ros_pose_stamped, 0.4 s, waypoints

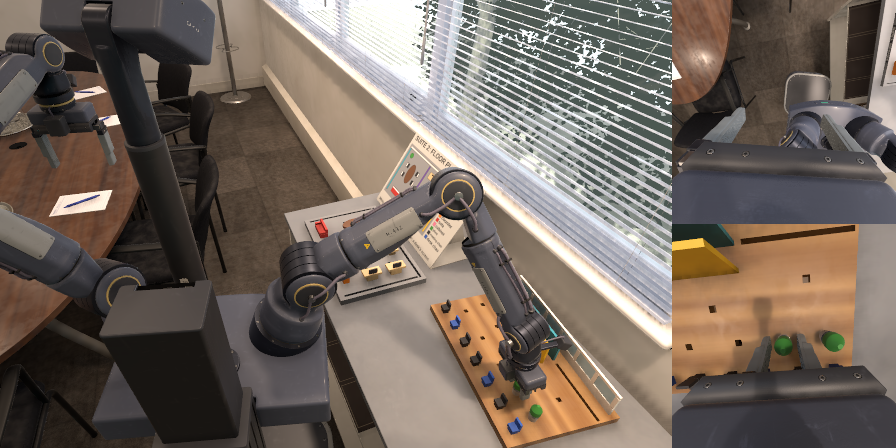R -63 -674 49, 3 -21 -98, -99 -15 0, 36. L 276 269 514, 0 0 -100, 0 -100 0, 110. Base. Camera -568 -225 958, 79 -5 -62, -8 -100 -2
right_pose: {position: {x: -0.0632, y: -0.6740, z: 0.0493}, orientation: {x: 0.753, y: -0.650, z: 0.080, w: 0.068}}
right_gripper: {position: 0.0363}
left_pose: {position: {x: 0.2763, y: 0.2695, z: 0.5137}, orientation: {x: -1.000, y: 0.000, z: 0.001, w: 0.001}}
left_gripper: {position: 0.1100}
base: {forward: 0.0000, left: 0.0000, turn_left: 0.000}

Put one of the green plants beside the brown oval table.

right_pose: {position: {x: -0.0631, y: -0.6748, z: 0.0495}, orientation: {x: 0.753, y: -0.650, z: 0.080, w: 0.068}}
right_gripper: {position: 0.0003}
left_pose: {position: {x: 0.2764, y: 0.2694, z: 0.5137}, orientation: {x: -1.000, y: 0.000, z: 0.000, w: 0.000}}
